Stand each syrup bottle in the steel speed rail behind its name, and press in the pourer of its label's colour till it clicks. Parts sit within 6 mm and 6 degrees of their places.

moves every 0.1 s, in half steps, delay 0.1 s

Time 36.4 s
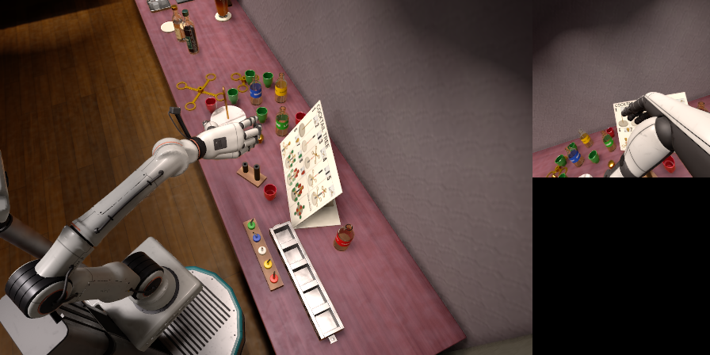C558 R472717434500557582600496502136t521485675i530648677m506649678r482650673l460647646e376693295

hold
B501503500
B504510500
B509520500
B514529500
B517538500
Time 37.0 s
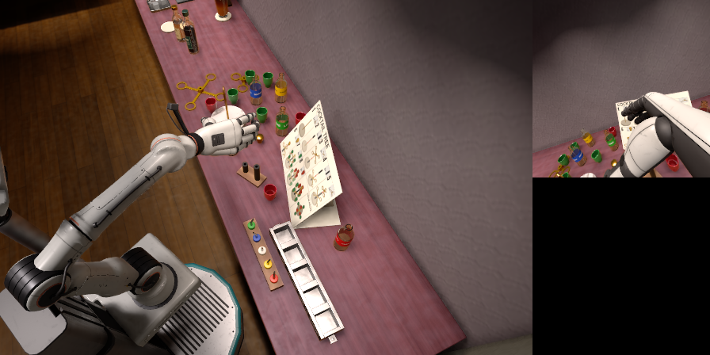C558 R469717439500557582600497502136t521485675i530648677m506649678r482650673l460647646e374693300

B520545500
R498500502 B523551500
B525556501
B526559501
B527561500
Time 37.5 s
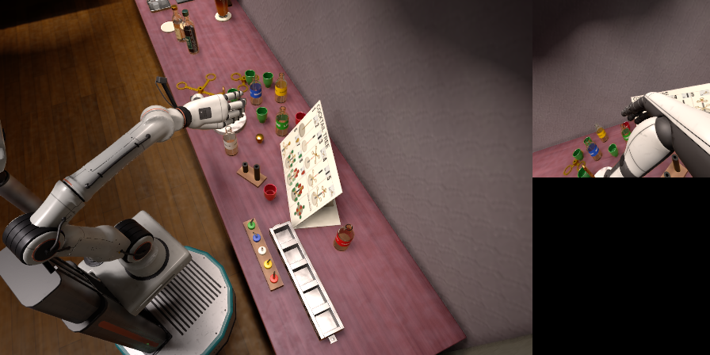C558 R457717467500557582600497502136t521485675i530648677m506649678r482650673l460647646e363693325

B527560500
B526558500
B525555500
B522550500
B519544500
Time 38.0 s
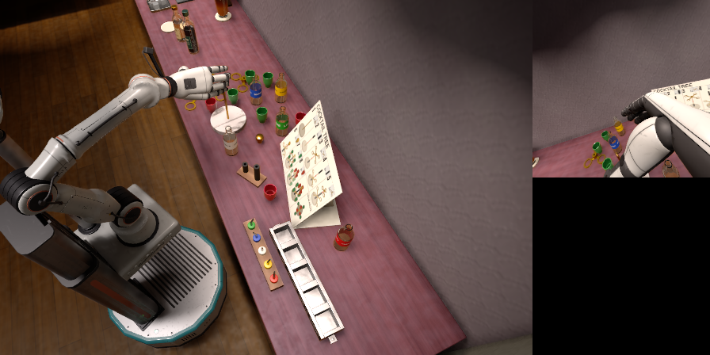C558 R442717498500557582600496502136t521485675i530648677m506649678r482650673l460647646e348693357

B516536500
B512527500
B508518500
B504508500
hold
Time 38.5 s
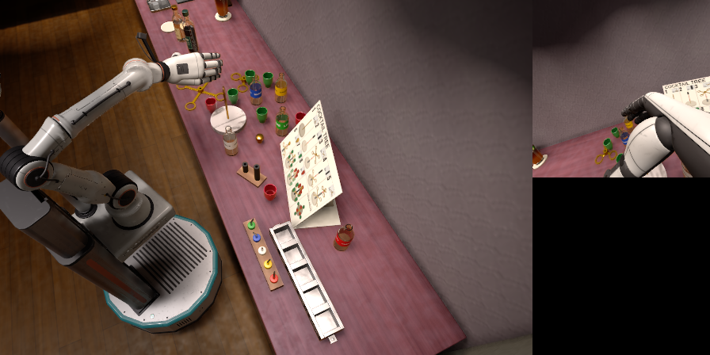C558 R434717514500557582600496502136t521485675i530648677m506649678r482650673l460647646e339693374

hold
hold
hold
hold
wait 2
R500508500e500508500
